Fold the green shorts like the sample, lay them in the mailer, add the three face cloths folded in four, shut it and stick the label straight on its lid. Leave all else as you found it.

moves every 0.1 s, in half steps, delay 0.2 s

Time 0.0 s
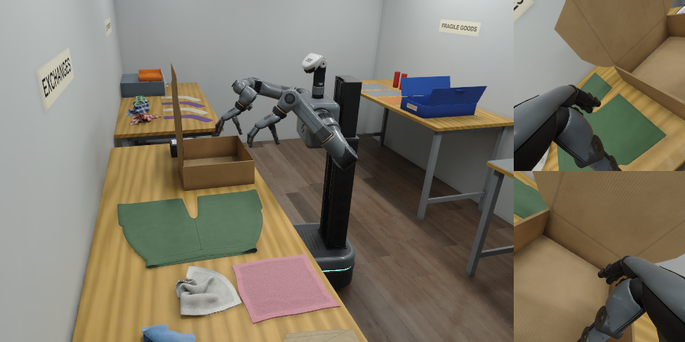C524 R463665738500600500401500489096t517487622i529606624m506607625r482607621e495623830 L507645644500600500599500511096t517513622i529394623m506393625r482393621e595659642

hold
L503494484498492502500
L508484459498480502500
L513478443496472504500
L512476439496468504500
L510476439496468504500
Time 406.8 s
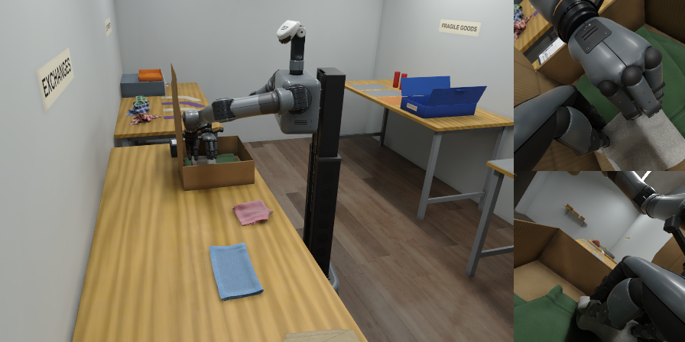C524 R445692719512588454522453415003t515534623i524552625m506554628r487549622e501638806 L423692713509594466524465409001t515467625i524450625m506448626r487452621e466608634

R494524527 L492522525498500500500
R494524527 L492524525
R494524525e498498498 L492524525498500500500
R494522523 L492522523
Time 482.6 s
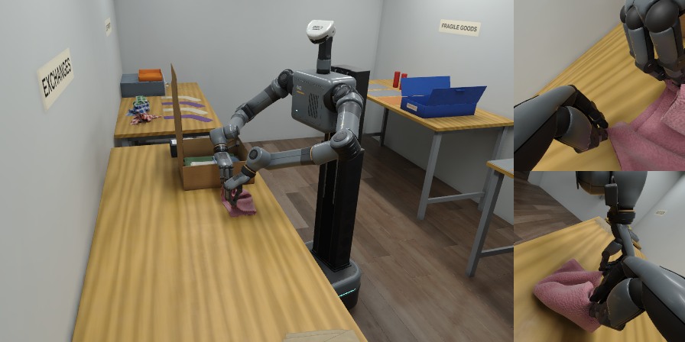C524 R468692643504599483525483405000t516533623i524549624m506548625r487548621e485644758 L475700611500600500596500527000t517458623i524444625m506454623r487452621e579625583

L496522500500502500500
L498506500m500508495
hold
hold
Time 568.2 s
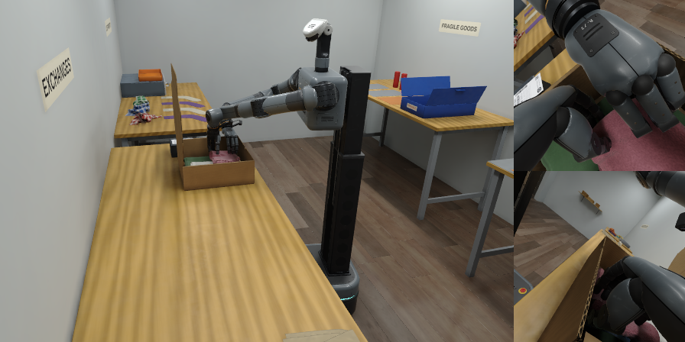C524 R469697755508595470524469408027t517525623i525568625m506568625r486568621e532630820 L446697749508595470524469408020t517469623i525433625m506432624r486435621e505615679

Lt500502501i500499500
Lt500503501
Li500499500
R502500500 Lm500500501
L500498498t500501501
hold
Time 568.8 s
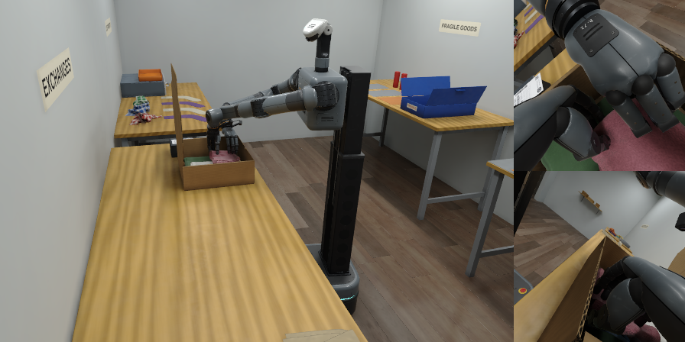C524 R469697755508595470524469408027t517525623i525568625m506568625r486568621e532630820 L446697749508595470524469408019t517469623i525433624m506433624r486437621e505615679

hold
Lr500501500
hold
R500496502 L500496502r500501500
R499488506 L501490506502500500500
R499484508 L499486508
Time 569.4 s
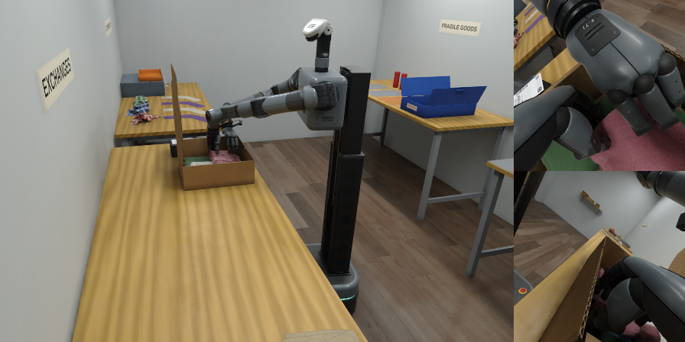C524 R469697755508595470524469408027t517525623i525568625m506568625r486568621e532630820 L446697749508595470524469408020t517470624i525433624m506433625r486438621e505615679

R499484508 L497484508502500502500
R499480506e499482508 L499478508504500502500
R498472504 L500470502506500501500t500504500m500499500r499494500e481478472
R500466500 L500466498506500501500t500505500i500499501r499493500e483472463
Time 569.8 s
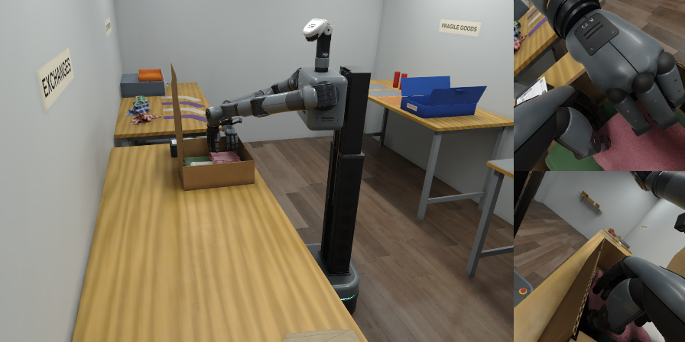C524 R468693757508595470524469408027t517525623i525568625m506568625r486568621e532627822 L446693751507596472524471407020t517470624i525433624m506433625r486438621e504613678

R500464498 L500464496506500501500
R502460496 L501458494506500501500r500498500
R504450496498500500500 L503450490506500501500
R504444496 L503446486506500501500
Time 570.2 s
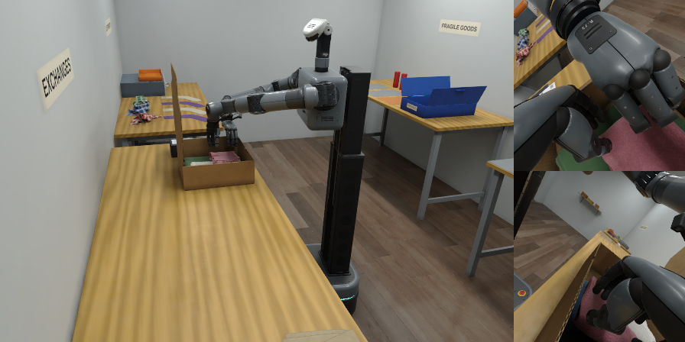C524 R468685756508595470524469408027t517525623i525568625m506568625r486568621e533623824 L446685750506597476525476406026t517474624i525431625m506432625r486432621e500608670

R504442496496500498500 L503442484506500501500
R504442496 L503442486506500501500
R506442495496500498500 L501444486506500499500e493468467
R504456496 L501456490504500500500
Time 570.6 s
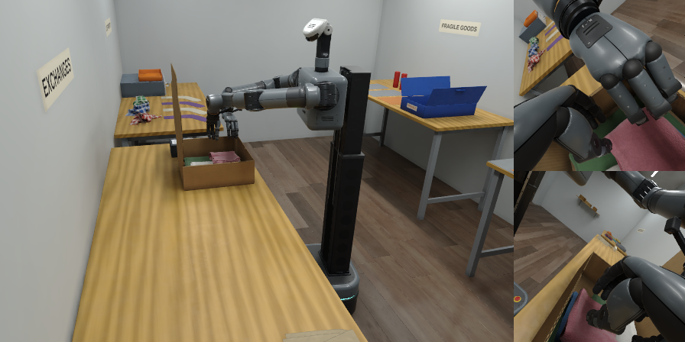C524 R469673755508594468524467409027t517525623i525568625m506568625r486568621e534618826 L446672747504598481525481405026t517475624i525432625m506432625r486432621e497602660

R502480498
R500496500 L500496498
hold
hold
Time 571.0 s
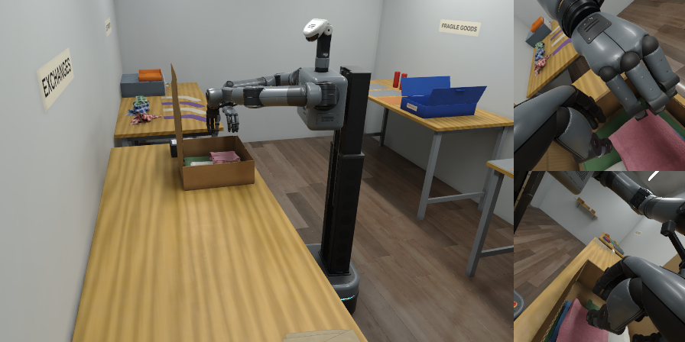C524 R470667755508594467524466409027t517525623i525568625m506568625r486568621e535615827 L446667746504598483525482405026t517475624i525432625m506432625r486432621e496598656

hold
L502500500
R500492500e498488500 L502494500e500494498
R500480500e498474500 L500480500e500480498
R500466500e500464500 L500466500e500466500
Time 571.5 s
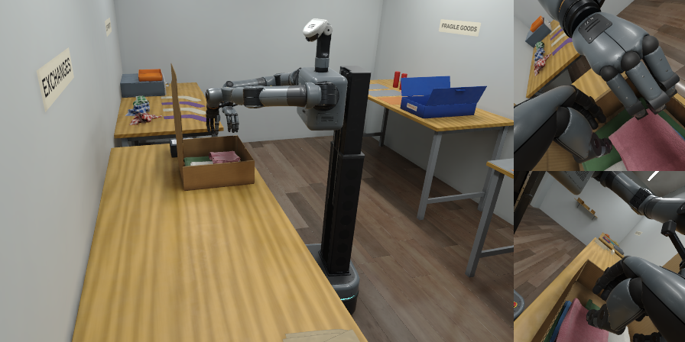C524 R470667755509594467524466409027t517525623i525568625m506568625r486568621e535615827 L446667746505598483525482405026t517475624i525432625m506432625r486432621e496598656

R502454500e500456500 L502454500e500456498
R502444500e500452502 L502446500e500452498
R500452498e500458500 L500452500e500458498
R500458498e500460500 L500458500e500460498
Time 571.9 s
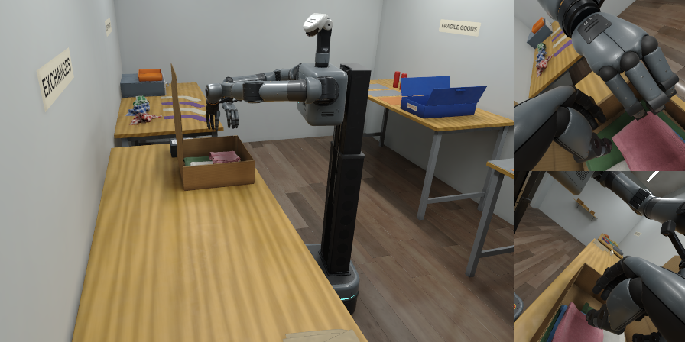C524 R470658755508594467524466409027t517525623i525568625m506568625r486568621e535605827 L446658746504598483525482405026t517475624i525432625m506432625r486432621e496589656

R500464500e500462500 L500464500e500462498
R500466500e500466500 L500468500e500464500
R500466500e500468500 L500466500e500466498
R500470500e500470500 L500468500e500470498
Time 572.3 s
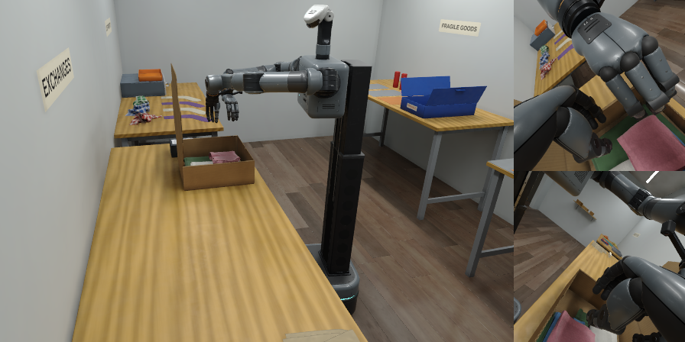C524 R469649755508594467524466409027t517525623i525568625m506568625r486568621e534597827 L446649746505598483525482405026t517475624i525432625m506432625r486432621e496580656

R500472500e500470500 L500472498e500472498
R500470498e500470500 L500472498e500470498
R500470500e500470500 L500470500e500470498
R502472500e502472500 L500472500e500472500
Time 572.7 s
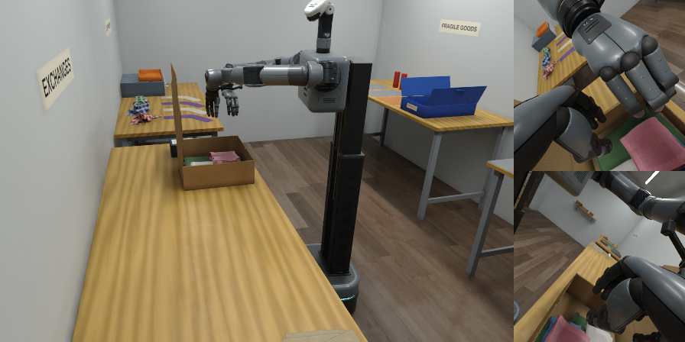C524 R469642755508594467524466409027t517525623i525568625m506568625r486568621e534590827 L446642746504598483525482405026t517475624i525432625m506432625r486432621e496573656

R502472500e500470498 L502472500e500470500
R500478500e500472498 L502478500e500472500
Le500486502
hold
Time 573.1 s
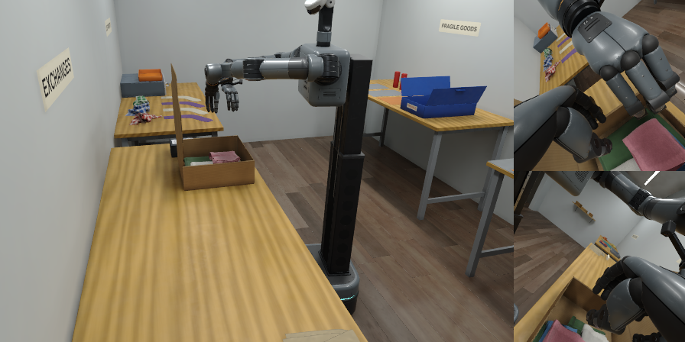C524 R470636755508594467524466409027t517525623i525568625m506568625r486568621e534584827 L446636746504598483525482405026t517475624i525432625m506432625r486432621e496567656

L498500500
hold
hold
R495484486500514500500t500497500i500504500m500503500r500504500 L505494465509492509500t500496500i500505500m500504500r500503500
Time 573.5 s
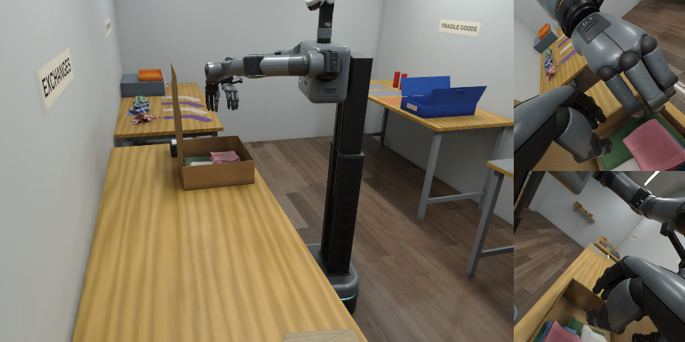C524 R469636755508594467524466409027t517525623i525568625m506568625r486568621e534583827 L446636746505598483525482405026t517475624i525432625m506432625r486432621e496567656

R488470475498530500500t500491500i501509500m500509500r499510500 L510490431518484518500t500494500i499506500m500506500r500505500
R485464467498534500500t500486500i501514500m500514500r499512500 L514488414522482520500t500496499i500503499m500501499r500505500
R485464465498534502500t500487500i501513500m500513500r499513500 L518490412522482518500t501488497i499507498m500504499
R483466469498534502500 L516492418522482518500t500499500i500502500m500501500
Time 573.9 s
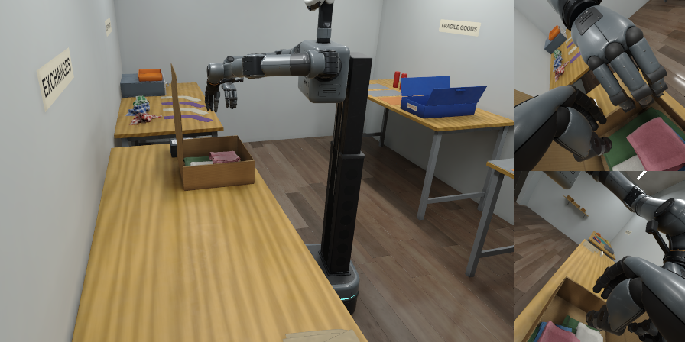C524 R467632752504594465511465407038t517520624i526574625m506574625r485575621e537580829 L447634738497600491533493406017t517470624i525436625m506436625r486435621e497565636

R483466473498534500500 L515492424520482518500t501493498i500505499m500503499r500501500
R482468478498536500500 L513494426520482518500t501489497i499507498m500504499
R482468476498536502500t500499500 L513494424520482518500t500503501i500498500m500500501
R483466469498534502500 L513492420520482520500m500499501
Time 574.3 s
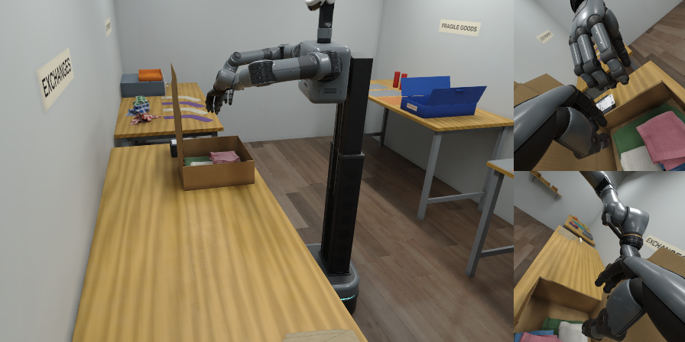C524 R463624745494593465486465408059t517509624i527585625m506585625r484585621e540572831 L450632720483598506546514412007t518463622i525441624m506438624r486437621e508571612

R485466467498534502500 L513492418520482520500
R483468471498534502500 L513494420520482520500i500498501m500499500
R483468473496532502500e495448494 L511494425520482518500
R486470477496528500500e496472496 L510496433518482516500
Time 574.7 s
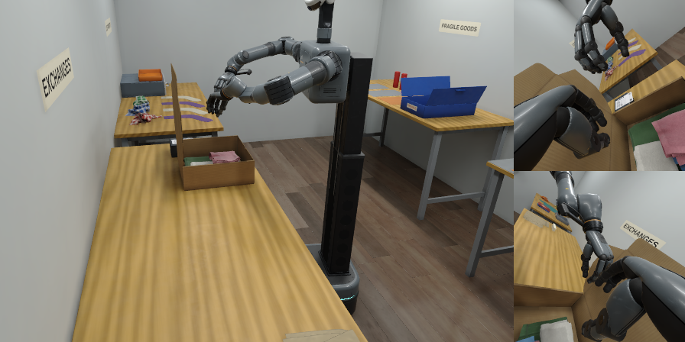C524 R459617739484593468463464415060t517508624i527585625m506585625r484585621e540561831 L452629703467593518553534423012t517467623i525438624m506438625r486438621e526584595

R490474477498524500500 L507498441515484515500
R492478475498524500500 L505498443513486515500
R487474473496528502500 L508496437516486517500
R481468472496534502500 L509496429520482518500
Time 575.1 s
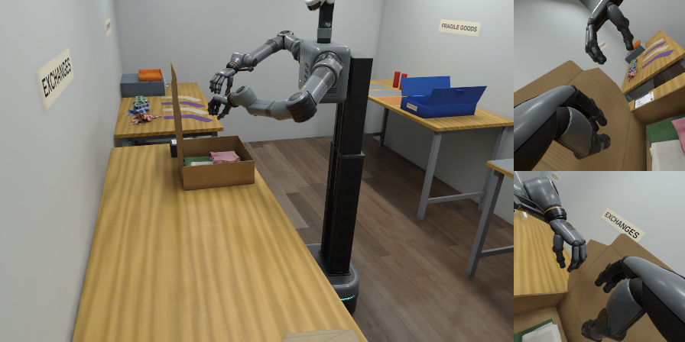C524 R455611733477593470446462424060t517508624i527585625m506585625r484585621e539561830 L454628690454585526557551435013t517468623i525438625m506438625r486438621e545594588

R479464472498536502500 L511496423522480520500
R481464472498536502500 L511496421520480520500
R481466470498534502500 L511498419520480520500
R481468470498534502500 L509498419520480520500
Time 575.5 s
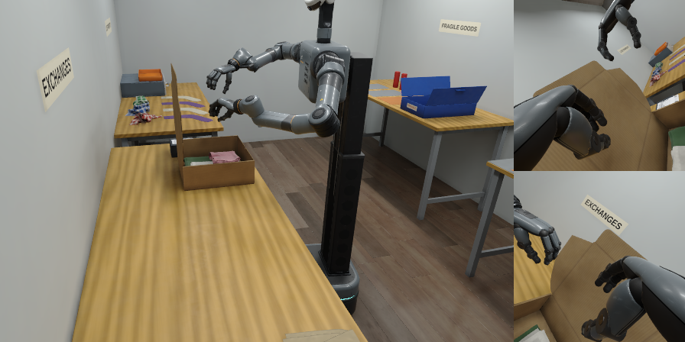C524 R451604728469592476430460441060t517508624i527585625m506585625r484585621e533579827 L456625675439573531556567451013t517468623i525438625m506438625r486438621e570610592

R479468470498534502500 L507498419520478520500
R481466470500534502500 L507498419522478520500
R481468470500534500500 L509500419522480518500
R483472471500530500500 L509500427518482516500
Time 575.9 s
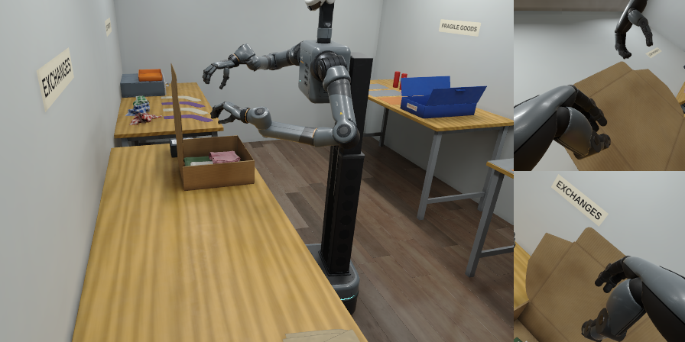C524 R447597721462591483417458462060t517508624i527585625m506585625r484585621e519589817 L458623658425558532550581471013t517468623i525438625m506438625r486438621e590625609

R490482483500518502500 L506500455511488511500
hold
L500500500500498500500
hold
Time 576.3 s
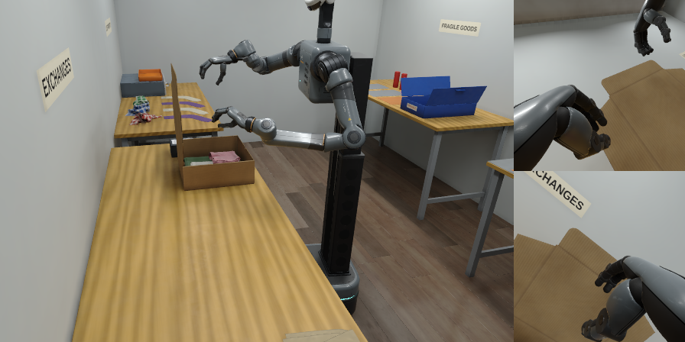C524 R444592716459591490412458478060t517508624i527585625m506585625r484585621e510590809 L459623645416546530544589485013t517468623i525438625m506438625r486438621e596630620

hold
hold
B500500502
B500500507
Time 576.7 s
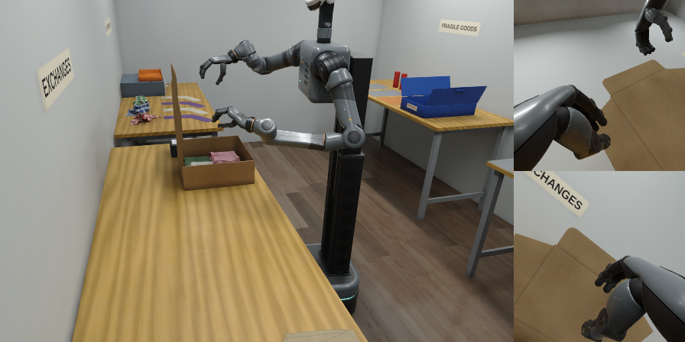C524 R444592717459591490412458478060t517508624i527585625m506585625r484585621e510590809 L459623646416547529544588485013t517468623i525438625m506438625r486438621e596630620

B500500515
B500500523
R502500498 B500500530
R502500496 B500500536
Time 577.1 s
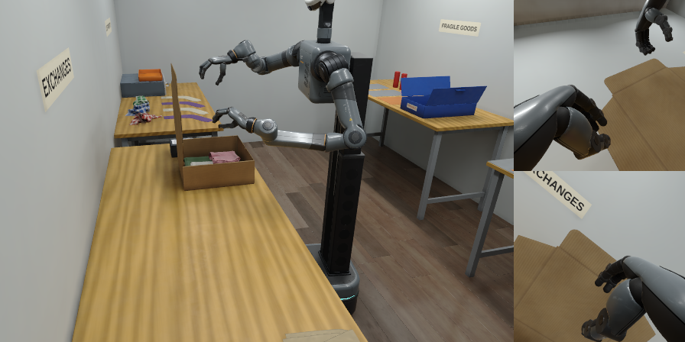C524 R443592713459591489413458475060t517508624i527585625m506585625r484585621e506590806 L461623642416547527545588486013t517468623i525438625m506438625r486438621e599630621

B500500542
R500500498 L502500498 B500500547
B500500552
B500500558
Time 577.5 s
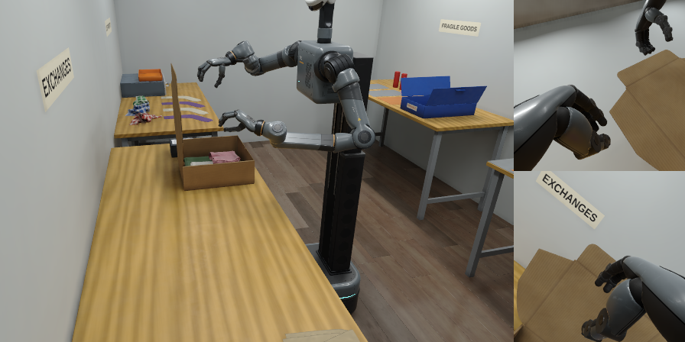C524 R444592696461591484416458465060t517508624i527585625m506585625r484585621e495590795 L470623628413547517546588492013t517468623i525438625m506438625r486438621e610630623

B500500563
R502498498 L502500498 B500500568
B500500571
B500500575
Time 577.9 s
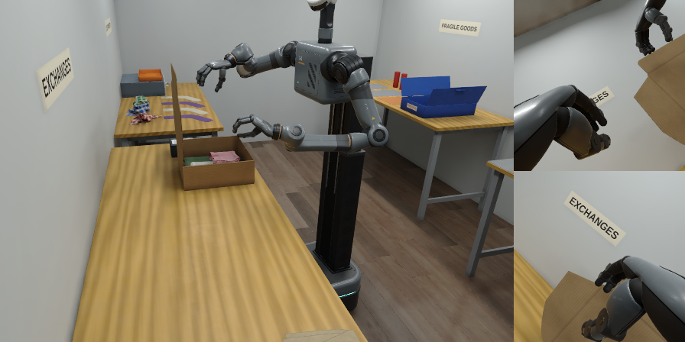C524 R448592671464591477424458451060t517508624i527585625m506585625r484585621e480590776 L486623608412547501547588500013t517468623i525438625m506438625r486438621e626630629

B500500578
B500500581
R502500500 B500500582
L500500500500498500500 B500500583
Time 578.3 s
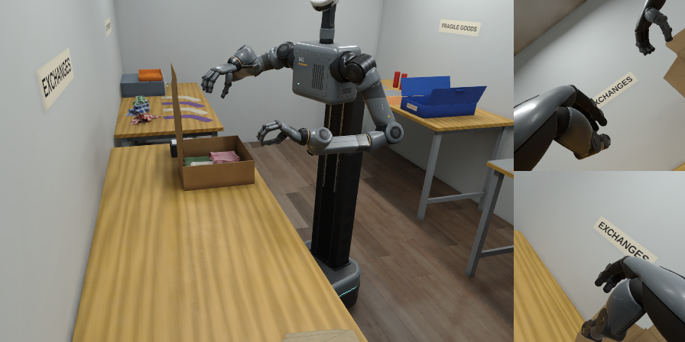C524 R460592640470591470437458435060t517508624i527585625m506585625r484585621e467590750 L512623588414547480545588511013t517468623i525438625m506438625r486438621e643630641

B500500584
R500500500 B500500584
B500500583
B500500582
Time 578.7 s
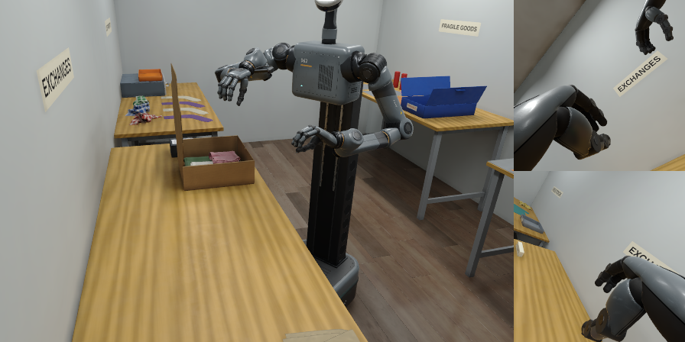C524 R482592611479591463456458421060t517508624i527585625m506585625r484585621e460591718 L544623573422547459541588522013t517468623i525438625m506438625r486438621e658630658

B500500580
B500500578
B500500574
B500500571
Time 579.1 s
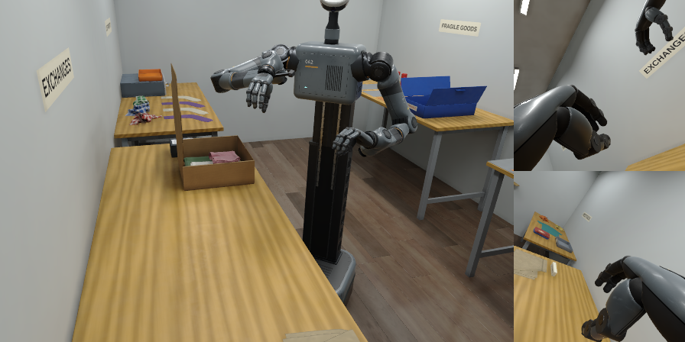C524 R509592588489591459476458413060t517508624i527585625m506585625r484585621e461591687 L579623567434547441534588532013t517468623i525438625m506438625r486438621e668630677

B500500566
B500500562
B500500556
R498498502 B500500551
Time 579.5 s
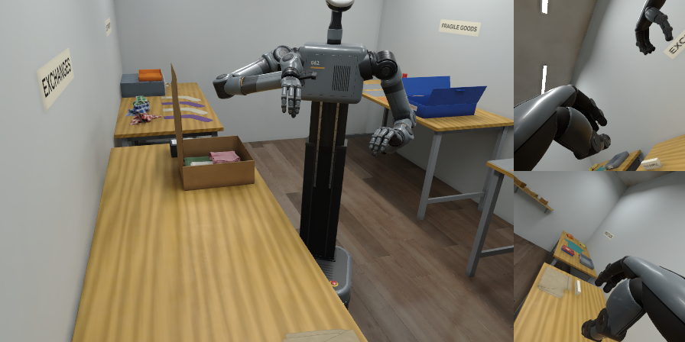C524 R536592575498591458496458410060t517508624i527585625m506585625r484585621e468591662 L609623569448547428527588538013t517468623i525438625m506438625r486438621e672630695

B500500545
R498500500 B500500539
L498500500 B500500533
R498500500 B500500526
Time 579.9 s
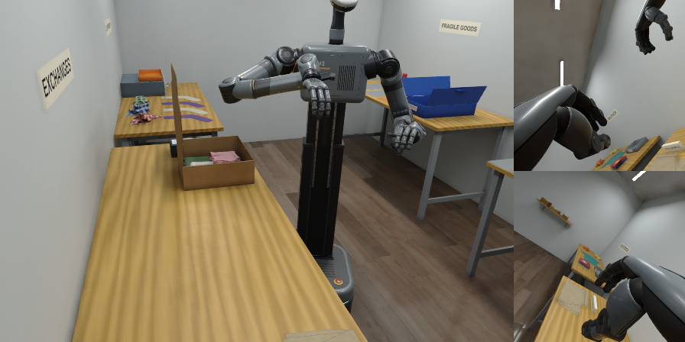C524 R556592569504591458509458410060t517508624i527585625m506585625r484585621e476590646 L629623574460547421521588542013t517468623i525438625m506438625r486438621e673630707

L498500500500502500500 B500500519
R496500500 B500500512
L498498498 B500500506
B494500501
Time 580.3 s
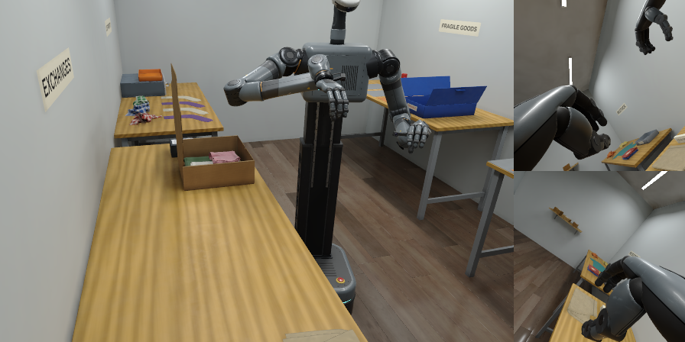C524 R567592567507591458516458411060t517508624i527585625m506585625r484585621e479590639 L639623578465547419518588543013t517468623i525438625m506438625r486438621e674630713

L498500500 B482500499
B468500499
B457500499
B447500500
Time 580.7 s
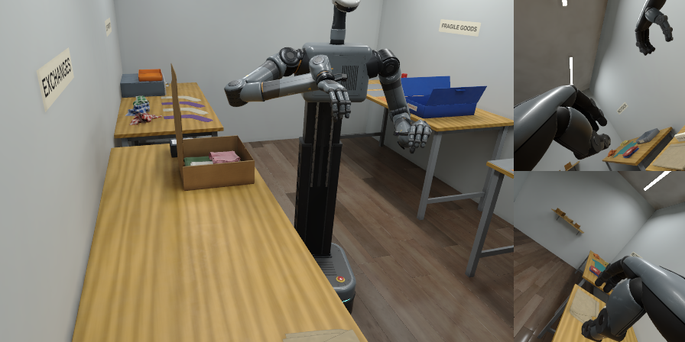C524 R567593570507591459516458411060t517508624i527585625m506585625r484585621e479590647 L639624581465547419518588544013t517468623i525438625m506438625r486438621e673630720

B442500500
B440500500
B443500499
B450500499
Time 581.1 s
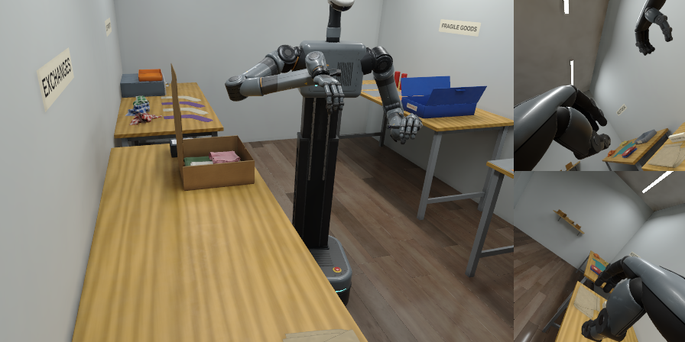C524 R566591596507590458516457411060t517508624i527585625m506585625r484585621e478590671 L638622607465546418518589543013t517468623i525438625m506438625r486438621e672630745

B459500500
B471500500
B485500500
R501504490502500500500 B497500498
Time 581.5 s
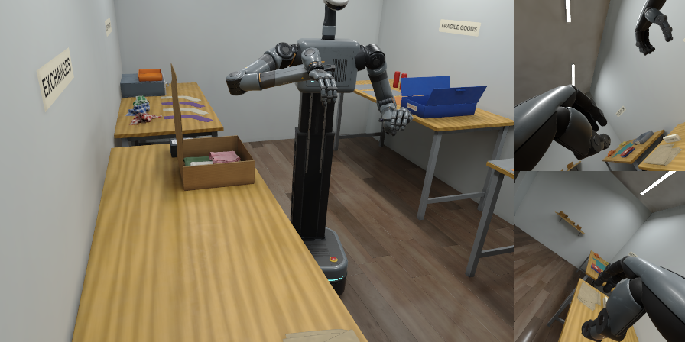C524 R565591618507590458516457411060t517508624i527585625m506585625r484585621e477590690 L637622628465546418518589543013t517468623i525438625m506438625r486438621e671630763

B501500492
B501500484
R498500500 B500500475
L497496508 B500500467
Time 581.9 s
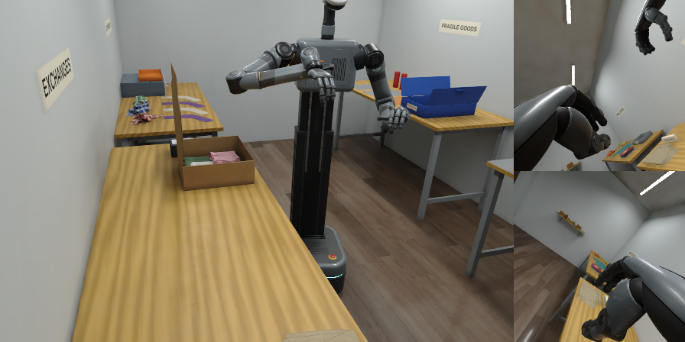C524 R563592618507591459515458410060t517508624i527585625m506585625r484585621e476590693 L636623628464547419518588543013t517468623i525438625m506438625r486438621e672630762

R495498509 L497496506 B500500460
B500500454
B500500449
L498502496 B500500443
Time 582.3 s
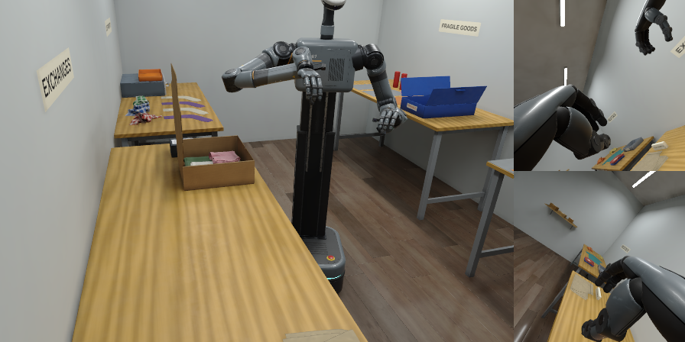C524 R548592623502591458505458410060t517508624i527585625m506585625r484585621e469590707 L621622624456546423523589540013t517468623i525438625m506438625r486438621e671630751

B500500437
R498498504 B500500432
B500500428
B500500424
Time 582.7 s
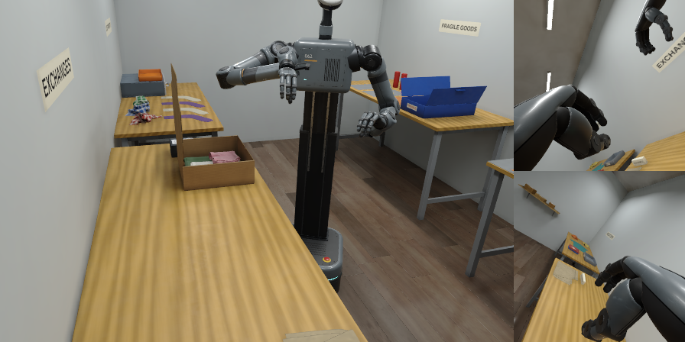C524 R524592630495591458489458410060t517508624i527585625m506585625r484585621e461590729 L596623619443547433530588536013t517468623i525438625m506438625r486438621e668630735

B500500421
R500500500 B500500419
B500500418
B500500417
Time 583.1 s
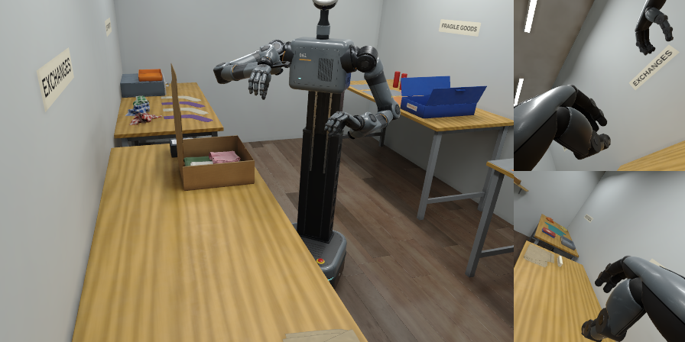C524 R495592648485591461469458415060t517508624i527585625m506585625r484585621e457590759 L563623620429547448537588528013t517468623i525438625m506438625r486438621e660630716

B500500417
B500500417
L500500500 B500500419
B500500422
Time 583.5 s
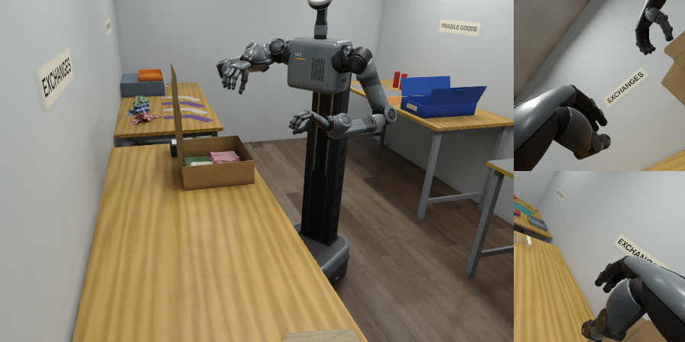C524 R470592674476591465448458426060t517508624i527585625m506585625r484585621e461590791 L529623630418547467543588518013t517468623i525438625m506438625r486438621e647630698

B500500426
B500500429
B500500433
B500500439
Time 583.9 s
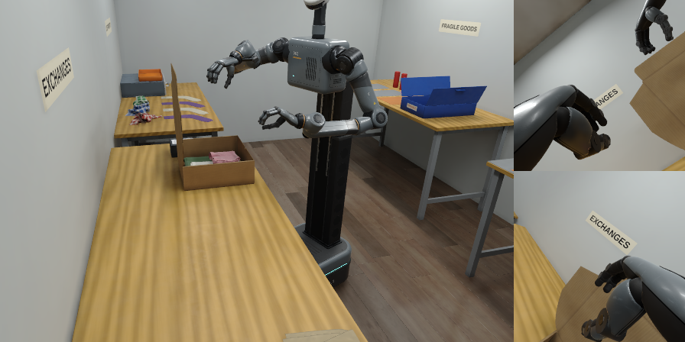C524 R453592702469591472432458440060t517508624i527585625m506585625r484585621e472590818 L500623646413547487546588507013t517468623i525438625m506438625r486438621e631630685

B500500445
B500500451
L502500498 B500500457
R502498498 B500500465
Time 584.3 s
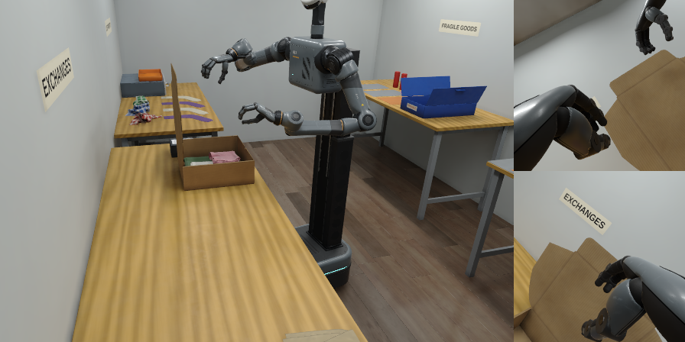C524 R445592727464591478422458453060t517508624i527585625m506585625r484585621e484590836 L481623663412547503547588499013t517468623i525438625m506438625r486438621e617630678

L502500498 B500500472
R500500498 B500500479
B500500487
R500500496 L502500498 B500500495
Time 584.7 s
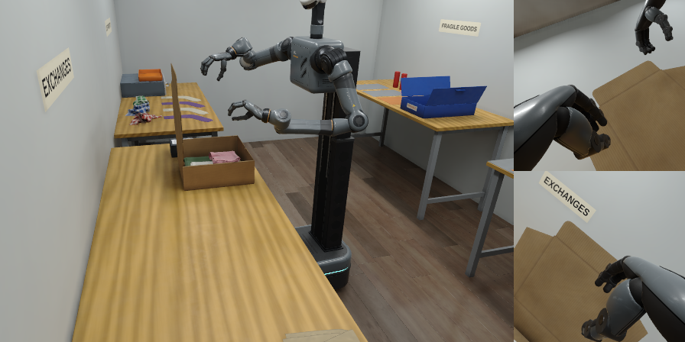C524 R443592742462591482418458461060t517508624i527585625m506585625r484585621e491590845 L471623674412547512546588494013t517468623i525438625m506438625r486438621e610630675

hold
hold
R502500500
hold
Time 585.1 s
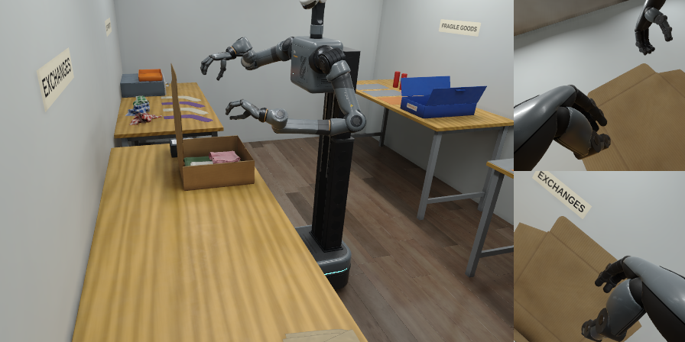C524 R442592743462591483417458463060t517508624i527585625m506585625r484585621e491590845 L470623676413547514546588493013t517468623i525438625m506438625r486438621e609630675

R500500502
hold
hold
R483482490500502498500 L472498503500500502500
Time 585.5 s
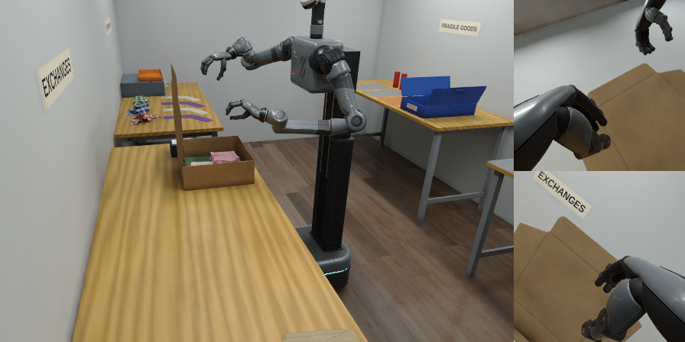C524 R442592743462591483417458463060t517508624i527585625m506585625r484585621e491591845 L470623676413547514546588493013t517468623i525438625m506438625r486438621e609630675

R466464481502506498500 L444496507
R458458476502506498500 L432496508500502502500
R456460476502506496500 L432496506500502502500
R458458478502506496500 L434494508500502504500
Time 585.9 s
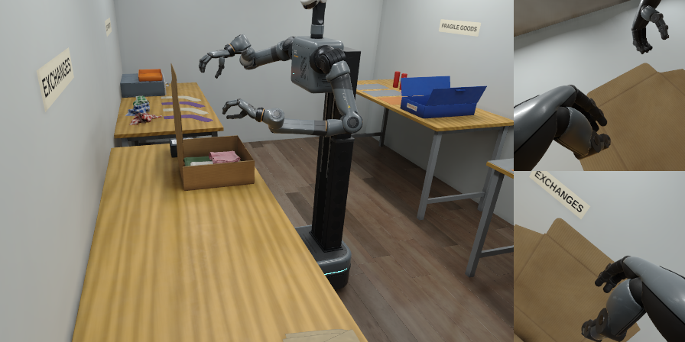C524 R438587741462591484416459465060t517508624i527585625m506585625r484585621e486588839 L463622677412546514545589493013t517468623i525438625m506438625r486438621e600633673

R462454477500506498500 L439494510500502504500
R464454479500506500500 L439492510
R460460478502506498500 L438494508500500502500
R451478470502506496500 L437498510
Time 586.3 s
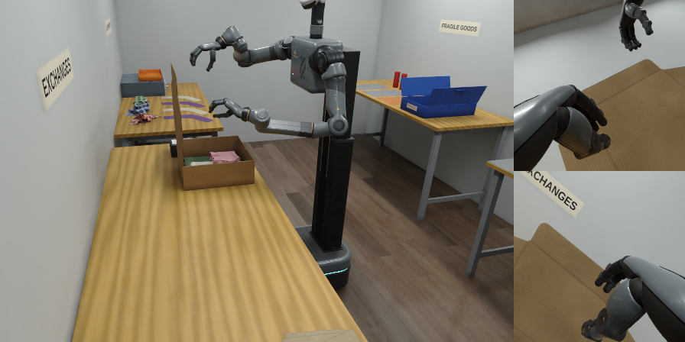C524 R428577736464592487413462468060t517508624i527585625m506585625r484585621e480582829 L448621679411543516543590493013t517468623i525438625m506438625r486438621e585635673

R441496465502506496500e484478453 L437500510500500502500
R436504464502506496500e485478451 L439498510
R438504464502506496500e487480447 L441498510
R440504463502506496500 L441500512
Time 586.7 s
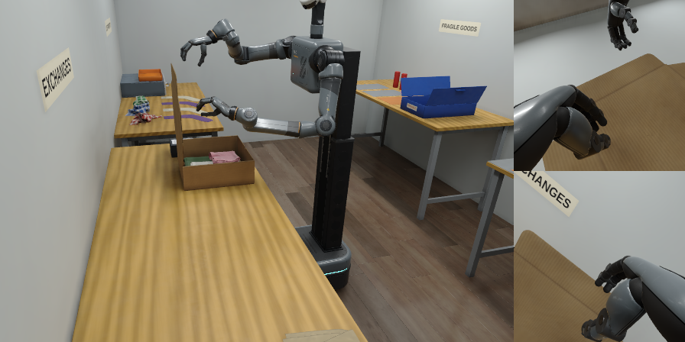C524 R417574730467594490410465472060t517508624i527585625m506585625r484585621e476577818 L434620681411542516541591493013t517468623i525438625m506438625r486438621e571635675

R443504465500506496500 L445500509
R466516479500504498500 L462498506
R489530493 L480498502
R502534502 L490498501
